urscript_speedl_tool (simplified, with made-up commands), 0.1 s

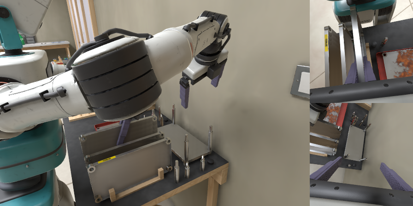R 145 221 604, 6 82 56, 82 -36 44, 128. L -167 431 643, -34 90 -27, -47 8 88, 14. Base. Camera 582, -2 38 92, 100 5 0

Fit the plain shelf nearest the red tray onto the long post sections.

right: speedl(in_tool([0.000, 0.000, 0.000, 0.00, 0.00, 0.00]), a=5)
right: rq_move(0)
left: speedl(in_tool([0.008, -0.001, -0.015, 0.00, 0.00, 0.00]), a=5)
left: rq_move(255)
set_base([0.000, 0.000, 0.00])
